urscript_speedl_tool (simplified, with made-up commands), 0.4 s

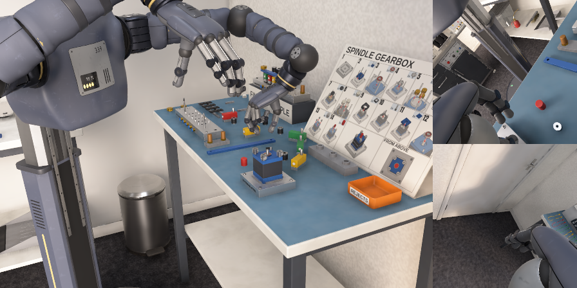R -25 191 730, 0 100 0, 87 0 -49, 96, tips 15 -12 123, 21 106 124, 4 106 125, -13 107 122, -28 104 102. L 108 444 1171, 0 100 0, 100 0 -5, 23, tips 15 -28 124, 24 -66 125, 6 -66 125, -10 -40 66, -21 -39 59. Base. Camera 575, -2 38 92, 100 5 0

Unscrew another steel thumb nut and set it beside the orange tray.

right: speedl(in_tool([0.000, 0.000, 0.000, 0.00, 0.00, 0.00]), a=5)
right: rq_move(0)
right: set_thumb([0.000, 0.000, 0.000])
right: set_index([0.000, 0.000, 0.000])
right: set_middle([0.000, 0.000, 0.000])
right: set_ring([0.000, 0.000, 0.000])
right: set_little([0.000, 0.000, 0.000])
left: speedl(in_tool([-0.184, 0.002, -0.001, 0.01, 0.01, 1.80]), a=5)
left: rq_move(194)
left: set_thumb([0.000, 0.000, 0.000])
left: set_index([0.000, 0.000, 0.000])
left: set_middle([0.000, 0.000, 0.000])
left: set_ring([0.000, 0.000, 0.000])
left: set_little([0.000, 0.000, 0.000])
set_base([0.000, 0.000, 0.000])
